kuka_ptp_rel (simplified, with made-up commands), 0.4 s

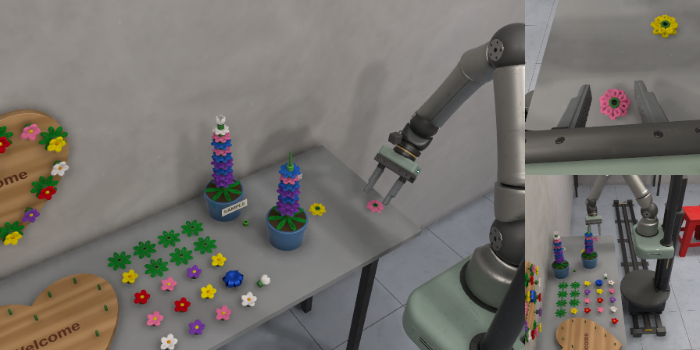R joints 27 30 10 126 44 57 30, 404 34 47, -11 70 -70, 99 14 0, 51. Torso joints 400. Camera -311 879 1050, 62 -42 -66, -55 -83 1

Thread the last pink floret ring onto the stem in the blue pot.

PTP_REL {A1 0.14, A2 1.34, A3 -0.11, A4 -0.06, A5 0.20, A6 -0.96, A7 -1.12}
